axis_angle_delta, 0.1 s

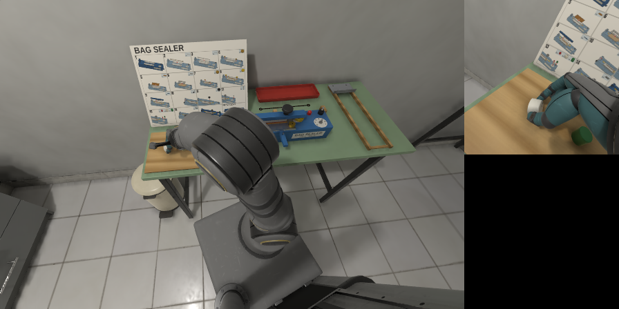R 468 183 809, 8 42 -90, 98 -22 -1, 13, tips 13 21 104, 13 54 105, 5 38 52. Base. Head -25 57. Camera 3 130 1374, 49 -23 -84, -42 -91 0

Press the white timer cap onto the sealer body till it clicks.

position: 0.2 0.0 0.2; rotation: -1.00 0.08 -0.02 3.9; gripper: 0.0; thumb: 0.0 1.2 -0.3; index: 0.1 -1.1 -0.3; middle: 0.0 0.0 0.1
base: 0.0 0.0 0.0
